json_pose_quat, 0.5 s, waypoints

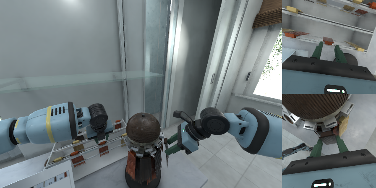R 509 -152 241, 25 55 -80, 91 -42 -1, 45. L 625 175 188, 31 14 -94, 40 -92 0, 39. Base. Camera 212 -7 596, 94 -7 -34, -7 -100 0
{"right": {"position": [0.509, -0.152, 0.241], "rotation": [0.173, -0.799, -0.511, -0.265], "gripper": 0.045}, "left": {"position": [0.625, 0.175, 0.188], "rotation": [0.035, -0.964, -0.201, -0.170], "gripper": 0.039}, "base": [0.000, 0.000, 0.000]}

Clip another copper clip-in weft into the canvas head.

{"right": {"position": [0.515, -0.140, 0.241], "gripper": 0.034}, "left": {"position": [0.629, 0.178, 0.177]}}
